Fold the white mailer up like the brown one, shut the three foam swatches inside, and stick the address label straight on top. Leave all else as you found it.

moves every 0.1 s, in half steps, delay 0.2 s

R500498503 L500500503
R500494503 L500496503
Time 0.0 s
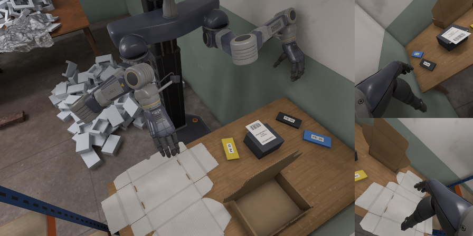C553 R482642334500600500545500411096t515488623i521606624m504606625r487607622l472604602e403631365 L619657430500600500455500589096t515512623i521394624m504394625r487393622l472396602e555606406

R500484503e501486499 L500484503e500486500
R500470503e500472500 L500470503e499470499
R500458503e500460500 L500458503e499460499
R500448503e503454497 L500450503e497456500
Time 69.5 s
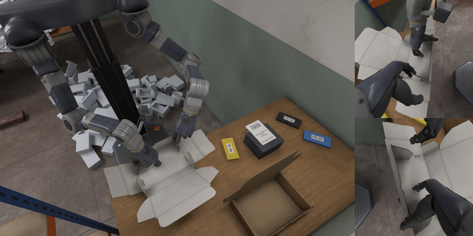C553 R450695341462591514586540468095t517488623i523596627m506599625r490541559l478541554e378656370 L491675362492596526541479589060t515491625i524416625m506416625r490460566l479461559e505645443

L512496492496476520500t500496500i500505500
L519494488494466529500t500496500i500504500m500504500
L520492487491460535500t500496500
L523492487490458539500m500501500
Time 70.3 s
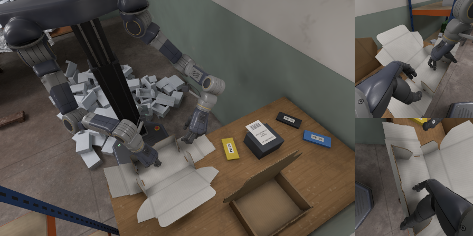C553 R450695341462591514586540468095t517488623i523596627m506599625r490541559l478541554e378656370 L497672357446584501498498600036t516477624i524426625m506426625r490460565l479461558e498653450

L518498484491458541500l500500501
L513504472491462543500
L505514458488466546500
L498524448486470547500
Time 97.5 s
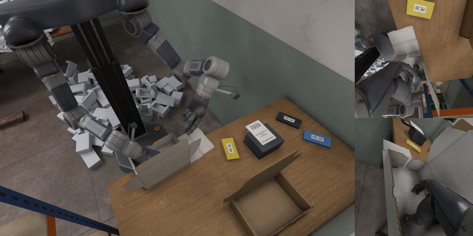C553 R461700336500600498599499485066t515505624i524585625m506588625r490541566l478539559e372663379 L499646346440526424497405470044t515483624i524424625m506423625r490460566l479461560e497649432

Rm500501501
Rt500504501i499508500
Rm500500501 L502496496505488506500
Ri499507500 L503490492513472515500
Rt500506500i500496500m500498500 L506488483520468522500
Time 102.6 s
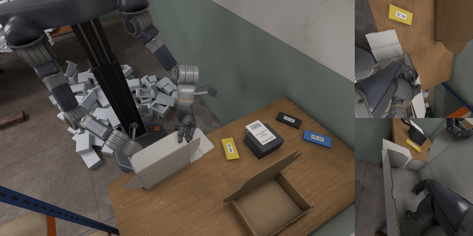C553 R461700335500600497599500485055t514515623i523585625m506585625r490541565l479539559e372663379 L492648334458526413463408491018t522467623i522433624m506435624r490460558l479460553e489656435

L487506498481508464500t494503501i501498501r499499502l500500502
L487508498481506464500t494503501r500500503l500501503
L490510498481506464500i501497501m500499500r500501503l501501503
L490512498482508462500i501498501r500501503
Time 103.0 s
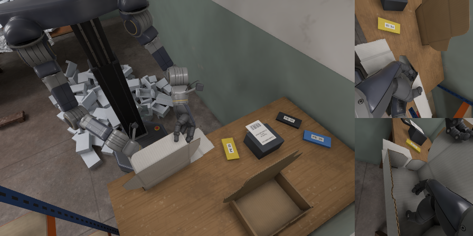C553 R461700335500600497599500485055t514515623i523585625m506585625r490541565l479539559e372663379 L491649335460524411440421506025t521472624i522433624m506431625r490458559l478459554e483662442

L489514497482508462500l501500502
L489514497482508462500t493502500r500500502e460518536
L489516497484510461500l500500502
L492518497485510462500
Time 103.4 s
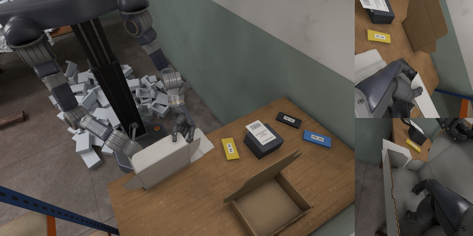C553 R461700335500600497599500485055t514515623i523585625m506585625r490541565l479539559e372663379 L490651335462522410421441518026t523473624i522433625m506431625r490460563l479460557e474667449

L492520497486510464500r500500501
L493520495487508468500
L494518497490506474500t493501500m500501500
L494514497497504484500
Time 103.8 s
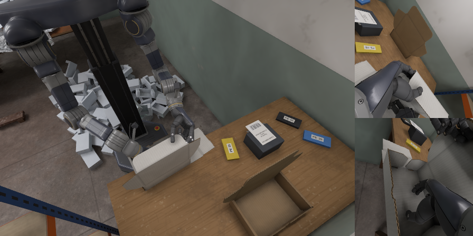C553 R461700335500600497599500485055t514515623i523585625m506586625r490541565l479539559e372663379 L490653336463522410410467529026t522473624i523433625m506431625r490459564l479460558e465670455

Ll500501500
L496510496501502499500
hold
hold
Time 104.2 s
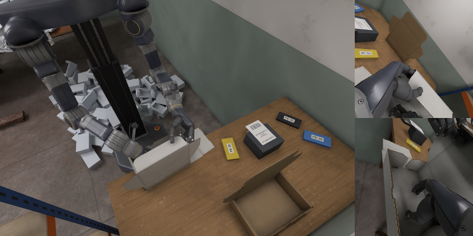C553 R461700335500600497599500485055t514515623i523585625m506586625r490541565l479539559e372663379 L490654336463522410408476532027t522474624i523432625m506433625r490459564l478461558e461670458

L493502495506498513500t493501500i501499500m500498501r500500501
L490494495512496525500t492511502i501489502m500488502l501500501
L490488495515494532500t494528502i501474502m500472502
L493484495518494535500t496534499i501469500m500468500r500500501
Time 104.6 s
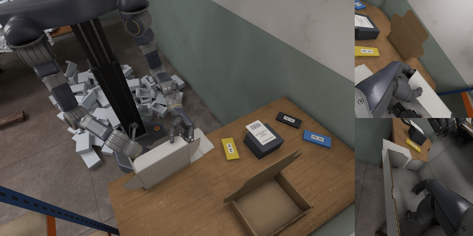C553 R461700335500600497599500485055t514515623i523585625m506586625r490541565l479539559e372663379 L489654336463522410410470530028t520474624i523431625m506431625r490460565l478461558e462670457

L499484496519492536500t497530495i500469496m500473498
L501484499517492536500i499478494m500486498
L506484503517494536500t499507498i499485494
L515484511515496532500t500501500i500491496
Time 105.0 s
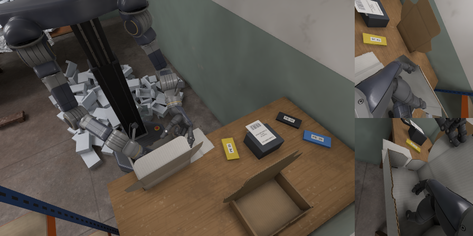C553 R461700335500600497599500485055t515516623i523585625m506586625r490541565l479539559e372663379 L488650335462523411420444520096t516510623i524398625m506397626r490460566l479461559e471668451

L534488531510498518500
L553494555i501496498e506502527
L556498574500504497500i501497499
L550504582498510489500i501499499
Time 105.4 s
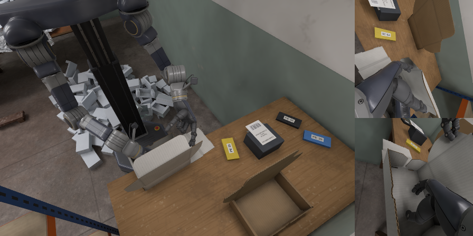C553 R461700335500600497599500485055t515515623i523585625m506586625r490541565l479539559e372663379 L494648340460524412431429512096t515513623i523390622m506394625r490460566l479461559e479665447

L533518572496520474500i500503501
L518532556495530462500i500505502
L509538546494536454500i500505502
L506540543492536453500
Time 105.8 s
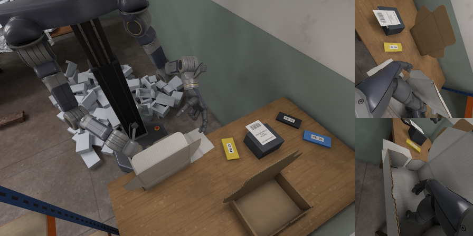C553 R461700335500600497599500485055t515515623i523585625m506586625r490541565l479539559e372663379 L503650357454528416424438521096t515513623i524390622m506394625r490460566l479461559e473668456

L505542541492536453500
L505540541492536453500
L505540541492538453500
L504540543494538452500
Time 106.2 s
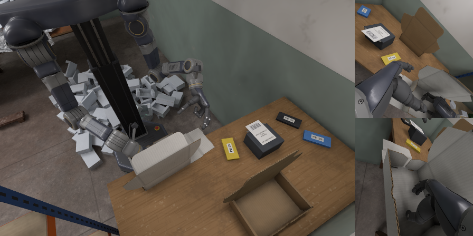C553 R461700335500600497599500485055t515515623i523585625m506586625r490541565l479539559e372663379 L504659367445541427417468546096t515513623i524394624m506394625r490460566l479461559e460671460

L504540543494536452500
L504540543492536453500
L504540543492538453500
L504540543494538452500
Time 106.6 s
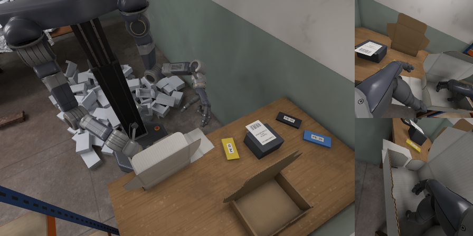C553 R461700335500600497599500485055t515515623i523585625m506586625r490541565l479539559e372663379 L505669377444557440427500568096t515513623i524394624m506394625r490460566l479461559e454671461

L504540543494536452500
L501540543494536454500
L501540543494538454500
L502542544492538453500
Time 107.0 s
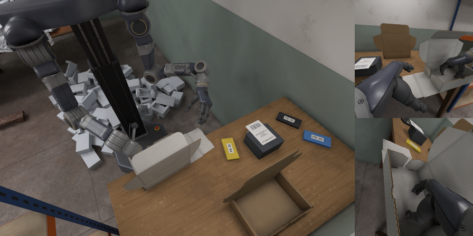C553 R461700335500600497599500485055t515515623i523585625m506586625r490541565l479539559e372663379 L507678386452573451452525584096t515513623i524394624m506394625r490460566l479461559e453671461

L502542544492536453500
L502542544492536453500
L501542543492538453500
L499548541492536456500
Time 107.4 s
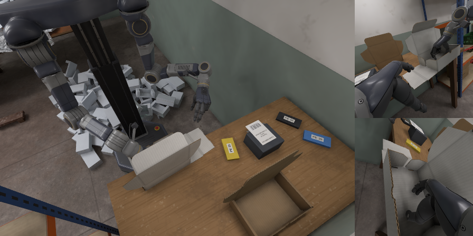C553 R461700335500600497599500485055t515515623i523585625m506586625r490541565l479539559e372663379 L508688396467584458488541591096t515513623i524394624m506394625r490460566l479461559e453671461

L500572527486528464500
L499596511480522475500
L500606494476512489500e518498514
L501602483479504500500
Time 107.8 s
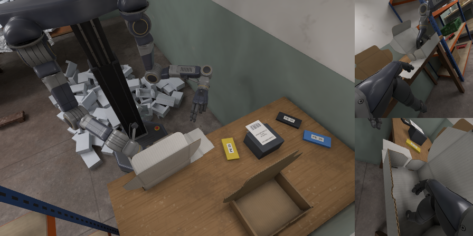C553 R461700335500600497599500485055t515515623i523585625m506586625r490541565l479539559e372663379 L509701404482588455522548585096t515513623i524394624m506394625r490460566l479461559e453671461

L504584478483500505500
L507560472487500504500
L514532468
L517512465
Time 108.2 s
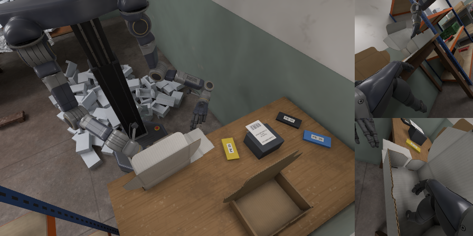C553 R461700335500600497599500485055t515515623i523585625m506586625r490541565l479539559e372663379 L509721399481580443525560576096t515513623i524394624m506394625r490460566l479461559e460670464

L511504476
hold
hold
hold
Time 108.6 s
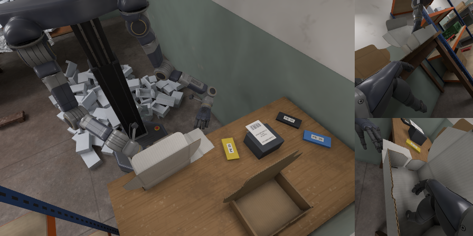C553 R461700335500600497599500485055t515515623i523585625m506585625r490541565l479539559e372663379 L513724394481579442525561575096t515513623i524394624m506394625r490460566l479461559e468669463

hold
hold
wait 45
L497478497t500493502i500504501m500503500
L496456496t500483502i500515501m500511500
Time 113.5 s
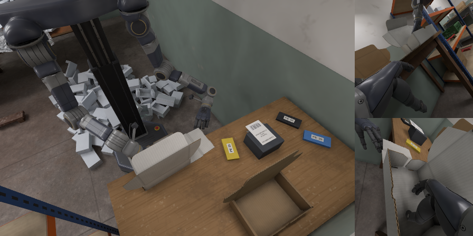C553 R461700335500600497599500485055t515515623i523585625m506586625r490541565l479539559e372663379 L512724394481579442525561575096t515513623i524394624m506394625r490460566l479461559e467669463

L496446496t500483501i500516501m500512500
L496442493500502500500t500488500i500513500m500512500
L498440491504506499500t500490500i500512500m500512500
L498440491506510497500i500506500m500512500
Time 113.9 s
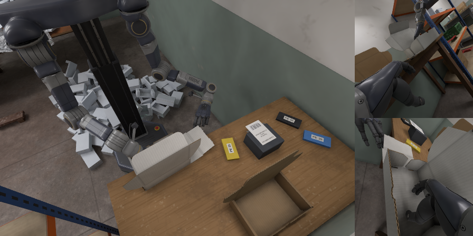C553 R461700335500600497599500485055t515515623i523585625m506585625r490541565l479539559e372663379 L512715393481579442525561575074t516497625i524409625m506405625r490460566l479461559e464670463

L498442489510514496500t500493500i500505500m500505500
L495442483512516495500i500503500m500505500
L494446476513516494500t500496500i500503500m500501500
L493448469512516495500t500489499i500507500m500505499r500500498l500499498e539490505
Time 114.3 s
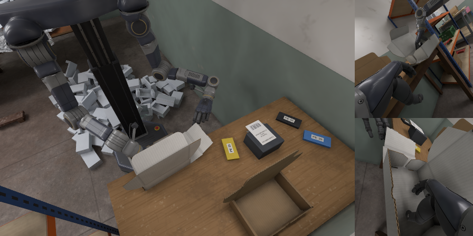C553 R461700335500600497599500485055t515515623i523585625m506585625r490541565l479539559e372663379 L512702391478583449533556576055t515488625i524418625m506418625r490460566l479461559e464670463

L492450464512514495500t499500500i501500500m500500499r500500501l500500501e544486504
L492452461510514493500i500499500m500499500r500500501l500500501
L486456458510514493500i500497500
L482460457512516492500m500497501
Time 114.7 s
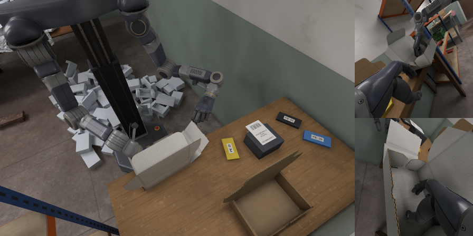C553 R461700335500600497599500485055t515515623i523585625m506585625r490541565l479539559e372663379 L511691385477588459544547577046t515483624i524422625m506422624r490460566l479461559e472667464

L481460455512516492500t500501500
L479462457510516491500
L478466455510516491500
L475470452510516491500
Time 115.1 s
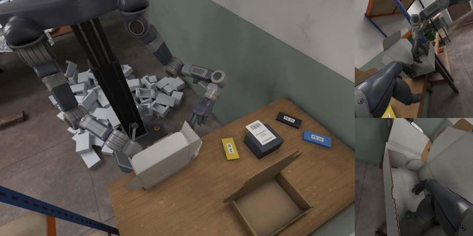C553 R461700335500600497599500485055t515515623i523585625m506585625r490541565l479539559e372663379 L507683376477593470555538574052t515486625i524420625m506419625r490460566l479461560e483663461

L473474452510516491500
L468476453510518491500
L464480457510518491500
L461486460508518490500m500499500
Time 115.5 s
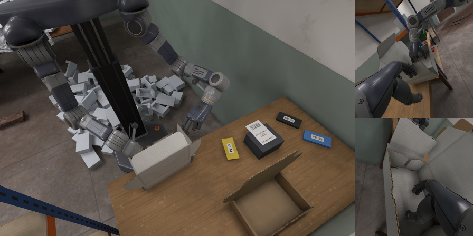C553 R461700335500600497599500485055t515515623i523585625m506585625r490541565l479539559e372663379 L502677366481596480567527569052t515486625i524420625m506419625r490460566l479461560e492658454

L463492466502516493500
L466498469496516496500
L466506471492516494500e502496485
L466518474488516492500e496504493
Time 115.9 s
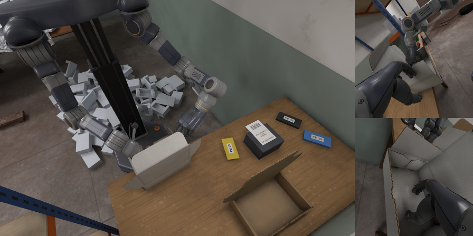C553 R461700335500600497599500485055t515515623i523585625m506585625r490541565l479539559e372663379 L495674359485598486577521561051t515487625i524420625m506420625r490460566l479461560e497653446

L470528482485512489500e486512499
L475536485485508489500i500497500
L482538489486506491500m500501500
L486534494488502492500i500497501
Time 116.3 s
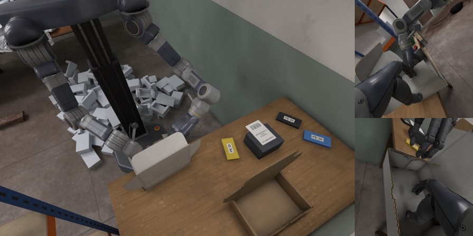C553 R461700335500600497599500485055t515515623i523585625m506585625r490541565l479539559e372663379 L489678354489597479584521550051t515487625i524422625m506419625r490460566l479461560e496654443

L492522497i500496501
L496508498497500497500
hold
hold
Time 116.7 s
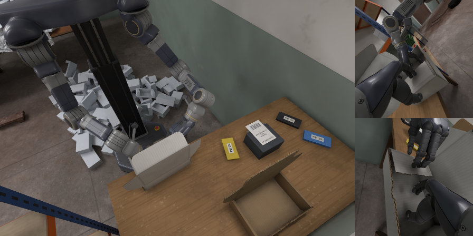C553 R461700335500600497599500485055t515515623i523585625m506586625r490541565l479539559e372663379 L487684352493596472586521547052t515487625i524419626m506420625r490460566l479461560e492657446

L494512500492500497500
L489522499483500491500
L487526498481500488500i500500499
L490528498481500488500
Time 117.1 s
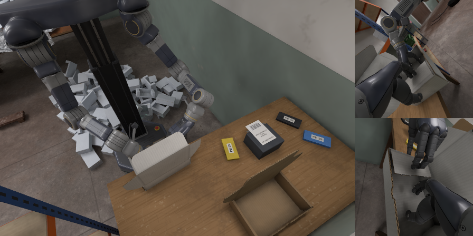C553 R461700335500600497599500485055t515515623i523585625m506585625r490541565l479539559e372663379 L486686352495594468586521546053t515487625i523418626m506420625r490460566l479461560e490658447

L492526497481500488500i500501499
L494522497485500489500
L496514498493500493500i501502500
Lt501499500
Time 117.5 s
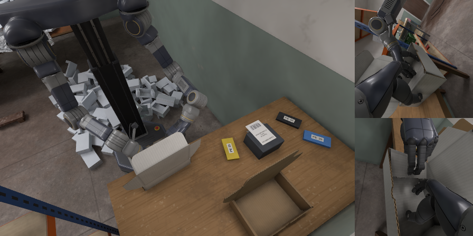C553 R461700335500600497599500485055t515515623i523585625m506586625r490541565l479539559e372663379 L485691351503589454588520543053t514487625i523418625m506420625r490460566l479461560e482664452

Li501502501
L499502499
hold
hold
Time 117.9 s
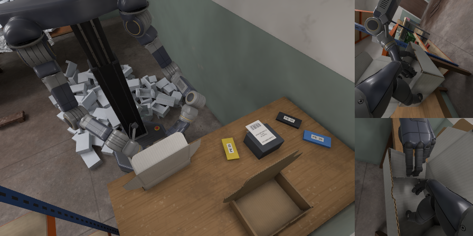C553 R461700335500600497599500485055t515515623i523585625m506586625r490541565l479539559e372663379 L485692351505588453588518543053t515488625i524419625m506420625r490460566l479461560e480665453

L500504497500498497500t501499500i500501500m500502500
L500504497499498496500m500505500
L500506497499496493500t500500499m500505500
L503506497500496492500m500505500
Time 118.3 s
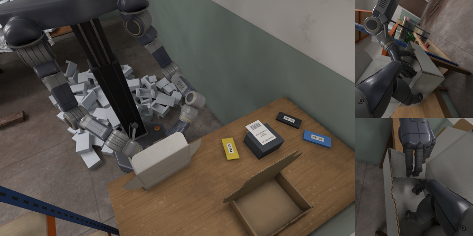C553 R461700335500600497599500485055t515515623i523585625m506586625r490541565l479539559e372663379 L485692351506588452588518544053t515488625i524420626m506421625r490460566l479461560e480665453

L503506500500496492500m500505500
L504508502500496492500t500500501m500505500
L504508502500496492500t500493500i499503500m500503499
L506506500499496493500t500491500i499504500m500503499r500500498l500500498
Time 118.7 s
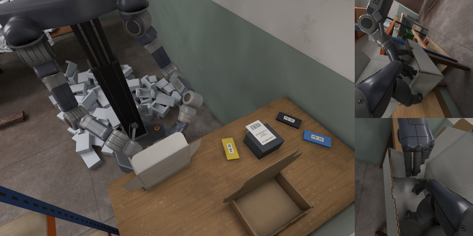C553 R461700335500600497599500485055t515515623i523585625m506586625r490541565l479539559e372663379 L485693351512587452588513546050t515488624i524419625m506426626r490460566l479461560e478666454

L506504500502496493500
L503504500502496493500r500500497
L503502500502496493500t500495500i500505500m500505499l500500499
L504502502503496494500m500505499
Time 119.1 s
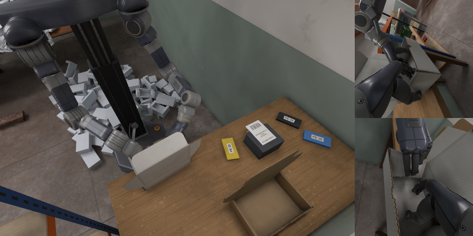C553 R461700335500600497599500485055t515515623i523585625m506586625r490541565l479539559e372663379 L487694351519586453587507548040t515480624i523421626m506427625r490460564l478461558e476666455

L504502502t500496499i500505499m500506499
L506500503t500496499i500505499m500506499
L507498505497504506500i500505499m500506499
L507498505494508511500l501499499
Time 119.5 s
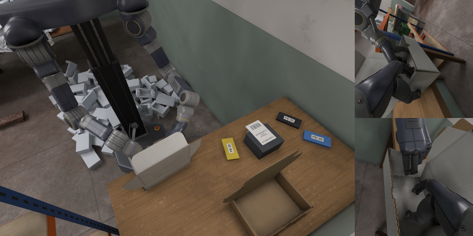C553 R461700335500600497599500485055t515515623i523585625m506586625r490541565l479539559e372663379 L487694352522586454587505550033t515476623i524425625m506430625r490460563l478461557e476666455

L508498506492510515500t500498500m500505499
L510500508492510515500t500498500i500503500m500505499
L510500505491510514500t500496500i500504500m500506499r500500499
L510498505489510515500t500495499i499505499m500507498
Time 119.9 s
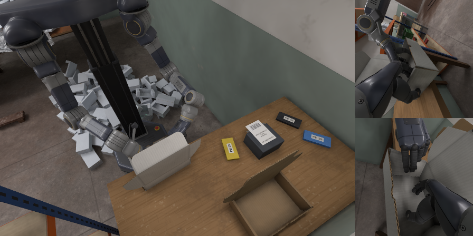C553 R461700335500600497599500485055t515515623i523585625m506586625r490541565l479539559e372663379 L488694352512585449588514544029t515474623i524427625m506432625r490460563l479460557e477666455

L507498505492508512500t500494499i499506499m500508498l500500499
Lt501494499i499506499m499509498r500499499
Lt501494499i500506499m499509497
R500500500500500500500 L500500500t501494498i500506499m499509497r500499499
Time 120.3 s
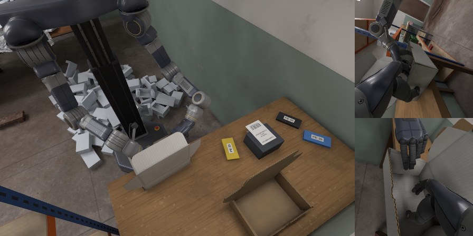C553 R461700335500600497599500485055t515515623i523585625m506586625r490541565l479539559e372663379 L489694353501583444589525538021t515468622i523430625m507434625r490460562l479460556e479665455

Lt501492498i500506499m500509497l500500499
Lt501491497i499506499m500510497r500500499
Lt501489497
Lt501487496i499507499m499510496r500500499
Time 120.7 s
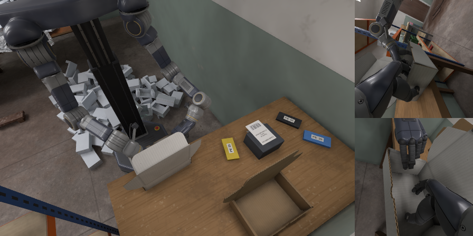C553 R462700335500600497599500485062t515509624i523586625m506586625r490541565l479539559e372663379 L490694353501583444589525538017t515467622i523434624m506437625r490459561l479460555e479665454

Lt501486496m499511496l500500499
R494506503 L499500501499502501500t501484495i500508498m499512495r499499498
R491512502 L497500503498502504500t502483494i499509498m500513495l500499498
R490518504499500501500 L498500504497504506500t502481494r500499498
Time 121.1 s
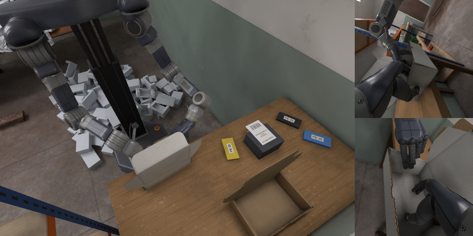C553 R462700335500600497599500485063t515509624i523586625m506587625r490541565l479539559e372663379 L490694353500583444589525538016t515467623i523434625m506437626r490459560l478460554e479665455

R488526505 L500500503497504506500t502480493i499510497m500514494r500499498l500499498
R488528505t500497501 L499498501498504504500t502479492i499510497
L497500500499502501500t503478491i499511496m499515493
L497500500t503477491i499512496m499516493
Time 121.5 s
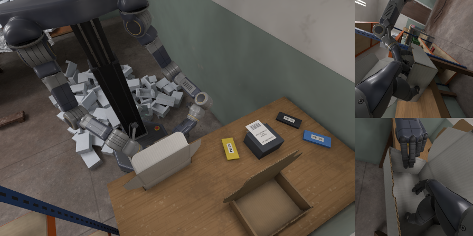C553 R461700336500600496599499485062t514510623i523587625m506587625r490541565l479539559e371663380 L490694353496582442589529535015t515466623i523435625m507438626r490457558l478459552e479665454

hold
Lt503476490i498513496m498517492
L497496500t503474489i498513496
L497492500t503473488m498517491
L497492500i499514495m499518491
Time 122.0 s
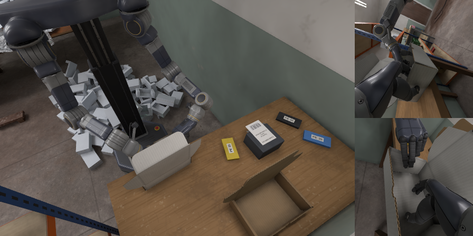C553 R461700336499600496599500485062t514511624i523587625m506587625r490541565l479539559e372663379 L490694353496581442589529535014t516466623i523435625m507438626r490457557l478459552e480665454

Lt503471487
R489528502 Lt503470486i498515495m499518491
Lt503469485m500518490
Lt504468484m500519490
